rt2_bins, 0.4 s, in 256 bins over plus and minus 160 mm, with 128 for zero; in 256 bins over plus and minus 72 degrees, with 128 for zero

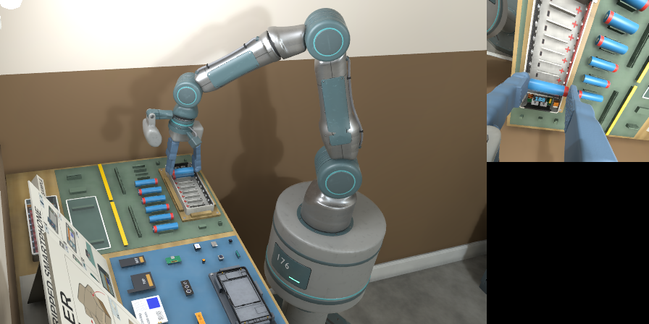R 371 -324 60, 12 -5 -99, 92 -37 13, 63. Base. Camera 1198 658 958, -63 -55 -55, -71 69 13

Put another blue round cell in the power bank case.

0 124 133 127 128 128 128 89 128 128 128
